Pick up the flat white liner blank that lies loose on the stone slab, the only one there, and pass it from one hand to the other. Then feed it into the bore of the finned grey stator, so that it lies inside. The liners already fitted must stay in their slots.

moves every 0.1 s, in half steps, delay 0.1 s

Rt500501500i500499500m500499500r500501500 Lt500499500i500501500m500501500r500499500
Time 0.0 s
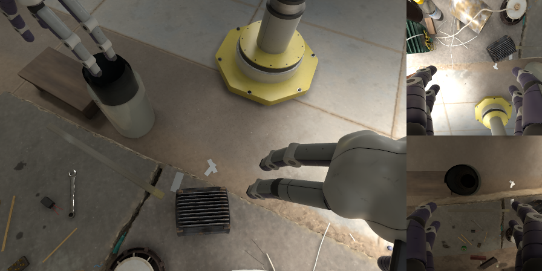C566 R412614367500600500588500452202t529383735i529616735m471616735r471384735e401545483 L554604263500600500413500549202t529617735i529383735m471383735r471617735e665537301

R503506498499498503500t500512500i500488500m500488500r500512500 L492496493496504505500t500488500i500512500m500512500r500488500
R510516494500492504500 L476492482490508510500r500488500
R520528491499486507500t500510499i500490499m500490499r500510499 L460488470480516518500t500490500i500511500m500511500r500489500
R524538486497482511500t500506499i500490499m500490499r500510499 L446486457473520525500t500494500i500511500m500511500r500489500
R531544482496480514500t500505500i500489500m500489500r500511500 L437480450467526530500t500495500i500511500m500511500r500489500e535512501
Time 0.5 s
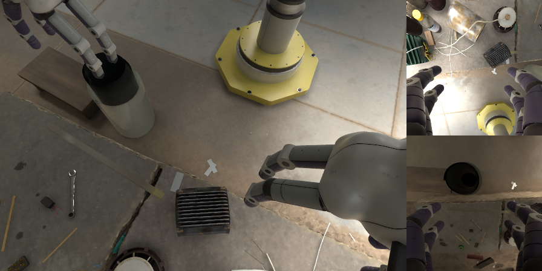C566 R415618365496600499591503458179t529397734i529602735m471602735r471398735e401546482 L548602258492599491417498556179t529603735i529398735m471398735r471602735e666537301

R535548480496478514500t500506500i500488500m500488500r500512500 L429476444461528533500t500495500i500511500m500511500r500489500e545516502
R538550481497476515500t500508500i500488500m500488500r500512500 L427474445458530535500t500493500i500511500m500511500r500489500e547522501
R536552482495474516500t500508500i500488500m500488500r500512500 L427474445455530537500t500492500i500511500m500511500r500489500e554528502
R538556481495474515500t500508500i500488500m500488500r500512500e504514486 L432472445455530537500t500492500i500511500m500511500r500489500
R537552479496476514500t500509500i500488500m500488500r500512500e507508484 L434470448455530537500t500491500i500511500m500511500r500489500
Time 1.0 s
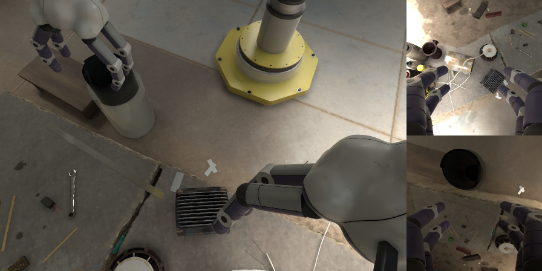C566 R423631360483598494596516478148t529409734i529583734m471583734r471417734e402549478 L528595242461585465434501575149t529591735i529416735m471416735r471584735e673541301

R537550479496476514500t500509500i500489500m500489500r500511500 L438464452453530538500t500491500i500511500m500511500r500489500
R538554481496474514500t500510500i500495500m500495500r500505500 L442466455452530537500t500491500i500511500m500511500r500489500
R534556483495474515500t500510500i500496500m500496500r500504500 L449464460451528535500t500491500i500512500m500512500r500488500
R538552481495474515500t500510500 L453454467447526532500t500490500i500512500m500512500r500488500
R539554480495474516500t500501500i500493500m500493500r500507500 L462450473444522532500t500490500i500512500m500512500r500488500
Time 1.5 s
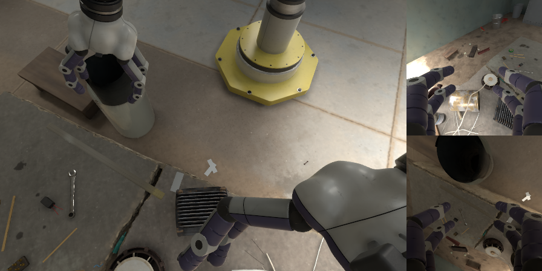C566 R432644355472595486596528500120t529425734i529571734m471571734r471429734e404553473 L511584230432554451453520586116t529576735i529434735m471434735r471566735e682550301

R538558481497476515500t500511500i500479499m500479499r500521499e513512474 L469452481443520530500t500491500i500512500m500512500r500488500
R533552481496476514500t500505500i500494500m500494500r500506500 L477450492444518527500t500489500i500512500m500512500r500488500
R534548483495476512500t500501500i500508500m500508500r500493500 L483450498444518523500t500488500i500512500m500512500r500488500
R529546486495478512500 L489454504447516521500t500488500i500513500m500513500r500488500
R529544486497480511500t500498500 L493462508453512518500t500488500i500513500m500513500r500487500
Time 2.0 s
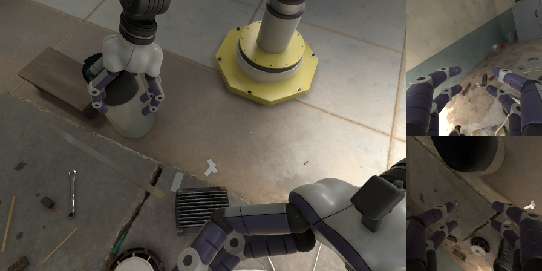C566 R440658350463590476589541519108t529432734i529565734m471565734r471435734e408557466 L503570226416514447461552576079t529558735i529453735m471453735r471547735e687564301

R526542485497480511500i500502500m500502500 L497468511456510516500t500487500i500513500m500513500r500487500e508590502
R523538487496482509500 L500470512458510515500t500487500i500513500m500513500r500487500e505588504
R522534490496484509500 L501474513461508513500t500487500i500512500m500512500r500488500
R519528489498486508500 L503476514465506511500t500487500i500506500m500506500r500494500
R520530491498486508500 L503478517465506511500t500487500i500504500m500504500r500496500
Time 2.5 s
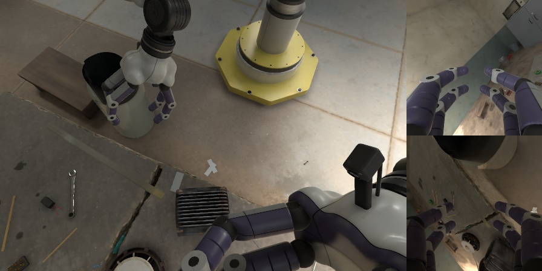C566 R447667346459585468580551532113t529431734i529569734m471569734r471431734e410561461 L502560230412489455461572557038t529537735i529473735m471473735r471527735e689581301

R520532491498486508500e510508485 L506480519465506511500t500496499i500506498m500506498r500493498
R520532491498486508500 L506482522465506511500t500490496i500518494m500518494r500482494
R521528488498486508500 L508480523465506511500t500495498i500505498m500505498r500495498
R519532489498484508500 L508484523464506509500t500490498i500509497m500509497r500492497
R521536488498484508500 L510486526462506510500t500502502i500490503m500490503r500511503
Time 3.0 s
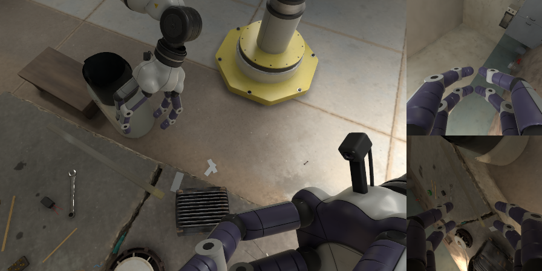C566 R452675343457581461571557541113t529431734i529569734m471569734r471431734e413564457 L504554236410472466460585536012t529523732i529485731m471485731r471515731e687603304

R521534488498484508500 L511486528460504511500i500490503m500490503r500510503
R527538487497482511500 L515490535456504511500e437638547
R529546486496478514500 L521492541449506511500e428632552
R532552484496476514500 L525496548441508510500
R533556481496474514500 L524508551439508510500
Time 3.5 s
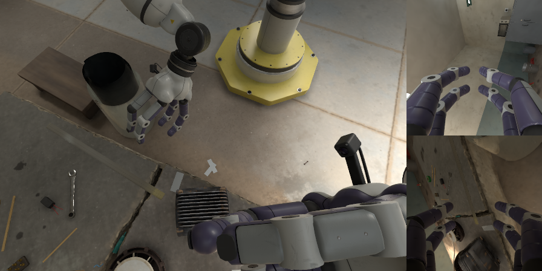C566 R458685339456576452557565550113t529431734i529569734m471569734r471431734e417569452 L508550246410459485458591503023t529525734i529476734m471476734r471524734e677631313

R536556482497474515500 L527514556439508510500
R534554483497474515500 L528522558440508509500
R535556480495474515500e524530477 L534530559439510507500
R531562478495474515500 L535542561438510505500
R528566473496476514500 L540550558439512502500
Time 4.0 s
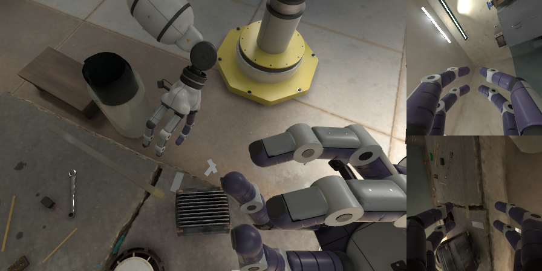C566 R467699333458568440535573559113t529431734i529569734m471569734r471431734e424577445 L516555262412455515453578458024t529525734i529475734m471475734r471525734e666648321

R522572467497478511500 L545562559439514498500
R512572461498482508500 L551572554440516495500
R503566461498488505500 L558580554438516492500e528480489
R498556464499492503500e509562504 L563586550440518488500e535474485
R497546470e501566513 L567594549439520486500
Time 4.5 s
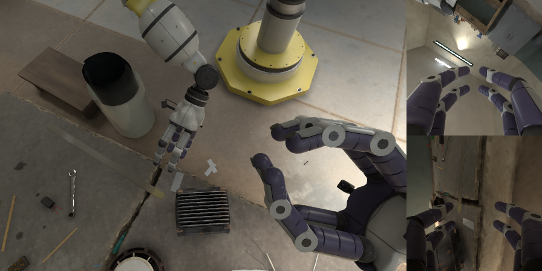C566 R471715324461564434519576562113t529431734i529569734m471569734r471431734e432589439 L527572276413471540450552430024t529525734i529475734m471475734r471525734e670648322

R492538477 L571602547440520483500
R492522482 L573604544441520481500
R496514489497498499500 L572602542442520480500
R497508495 L570600538445520481500
L560590533455518482500
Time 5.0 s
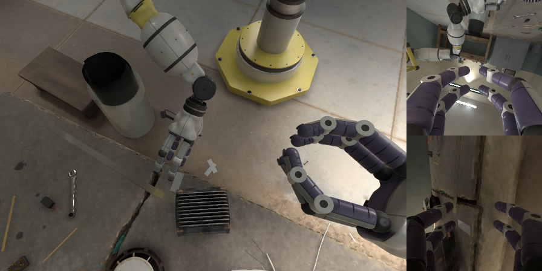C566 R470724318462564433518576562113t529431734i529569734m471569734r471431734e434599440 L547601290419511558444516419024t529525734i529475734m471475734r471525734e685641321

L553576528462516482500e536476498
L541560520469512486500
L529544515478510490500
L519528510486508492500
L508514507
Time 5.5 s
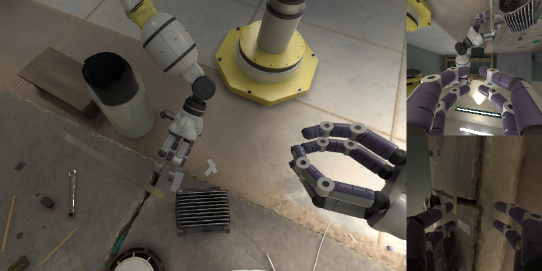C566 R470724318463563432518577562113t529431734i529569734m471569734r471431734e433600440 L558619295427535558438500422024t529525734i529475734m471475734r471525734e696637322

hold
L500500500
hold
R503502501
R510504501
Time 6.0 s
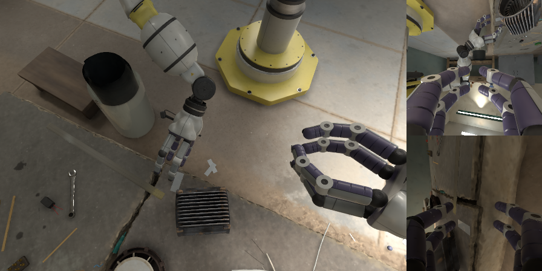C566 R470724318462563432518576562113t529431734i529569734m471569734r471431734e433600440 L559619296428537559437500423024t529525734i529475734m471475734r471525734e697636322

R519506501
R523508501498502501500
R522508502
R517506502
R511502499
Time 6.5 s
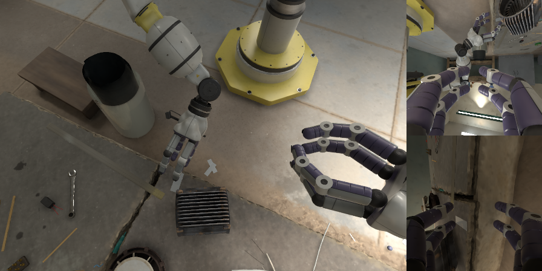C566 R475726319462563432518577561113t529431734i529569734m471569734r471431734e436602439 L559620296428537559437500423024t529525734i529475734m471475734r471525734e697636322

hold
hold
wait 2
R500504500
R499508498
R500510496
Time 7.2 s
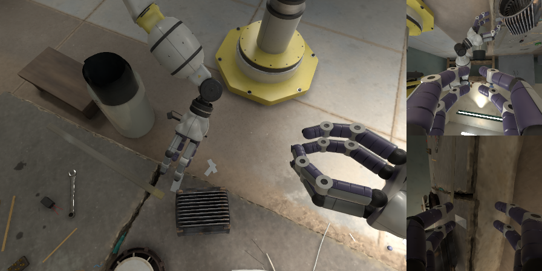C566 R476726318462563432518577561113t529431734i529569734m471569734r471431734e437603438 L559619296428537559437500423024t529525734i529475734m471475734r471525734e697636322

R497510495
R499508494
R500508496
R500508496
R498508497
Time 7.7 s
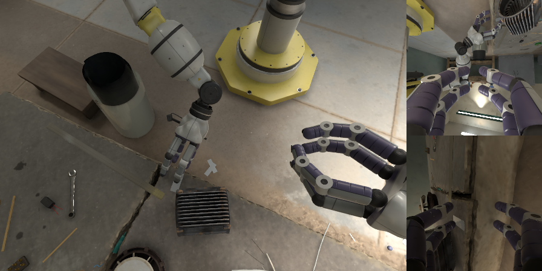C566 R475729317462563432518577561113t529431734i529569734m471569734r471431734e438605438 L559620296428538559437500423024t529525734i529475734m471475734r471525734e697636322

R498510497
R499510498
R500512500
R503512501
R503512501
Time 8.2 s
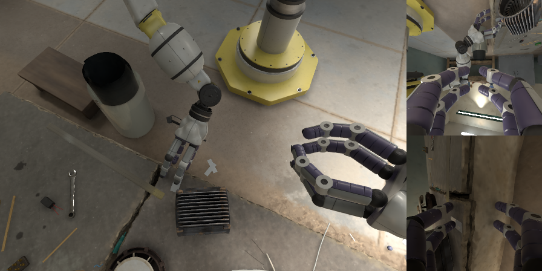C566 R475731317462563432518577561113t529431734i529569734m471569734r471431734e439607438 L559620296428538559437500423024t529525734i529475734m471475734r471525734e697636322

R501514502
R500500500r500503501
Rr500505501
Rr500507501
hold
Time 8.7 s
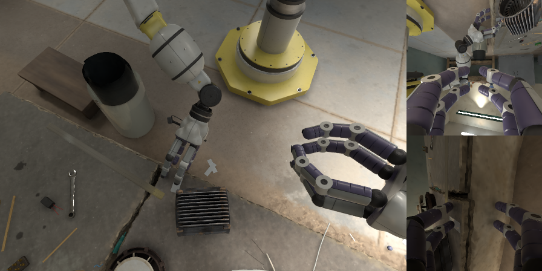C566 R475732317462562432518577561113t529431734i529569734m471569734r471429735e439608438 L559620296428537559437500423024t529525734i529475734m471475734r471525734e697636322

hold
Rr500505500
R499502503
R499504503502500499500
R500504504r500505500
R502504512
R506506522r500506500
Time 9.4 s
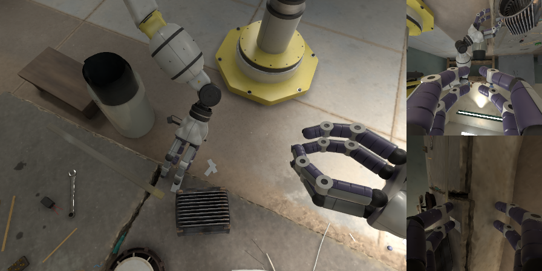C566 R475732317462563432518577561113t529431734i529569734m471569734r471429735e439608439 L559619296428537559437500423024t529525734i529475734m471475734r471525734e697636322

R508506530
R509506532
R510504534r500507500
R508504530r500508500
R508504526
